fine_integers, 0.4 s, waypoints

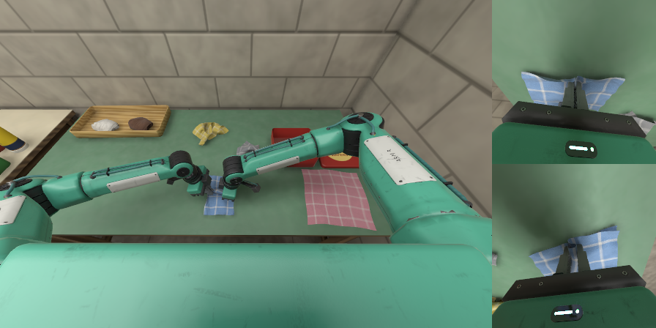R 425 75 15, 3 17 -98, -99 12 -1, 13. L 440 155 16, -2 -30 -95, 100 -7 0, 3. Base. Head 0 54. Camera 127 1 661, 58 0 -81, 0 -100 0
42471,7463,1526,-19869,22479,1664,1293,44026,15544,1601,21303,19906,-3233,276,0,0,0,22,9485

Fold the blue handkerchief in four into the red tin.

43028,7389,1333,-19860,22472,1650,561,43957,15573,1299,21329,19944,-3258,0,4,19,4,30,9484
